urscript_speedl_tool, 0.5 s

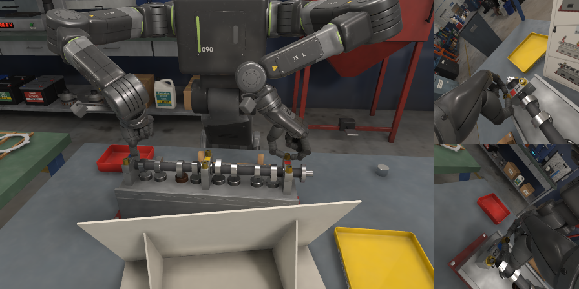R -224 422 697, 0 100 1, -19 -1 98, 5, tips 18 32 106, 18 59 109, 6 45 62, -10 42 56, -22 42 51. L 164 422 648, 0 100 0, -95 0 32, 5, tips 18 -32 106, 19 -59 109, 6 -45 62, -10 -43 55, -22 -42 51. Base. Camera 582, -1 50 86, 100 2 0

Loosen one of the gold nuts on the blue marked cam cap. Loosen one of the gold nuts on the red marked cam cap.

speedl(in_tool([0.000, -0.005, 0.001, 0.00, -0.01, 2.04]), a=5) # right
rq_move(227) # right
set_thumb([-0.003, -0.003, 0.000]) # right
set_index([-0.002, 0.010, -0.001]) # right
set_middle([0.000, 0.000, 0.016]) # right
set_ring([0.001, -0.001, 0.016]) # right
set_little([0.001, -0.005, 0.008]) # right
speedl(in_tool([0.005, -0.004, -0.001, 0.00, 0.01, 2.06]), a=5) # left
rq_move(224) # left
set_thumb([-0.002, 0.004, 0.000]) # left
set_index([-0.002, -0.010, -0.002]) # left
set_middle([0.000, 0.000, 0.016]) # left
set_ring([0.000, 0.005, 0.011]) # left
set_little([0.001, 0.006, 0.011]) # left
set_base([0.000, 0.000, 0.000])
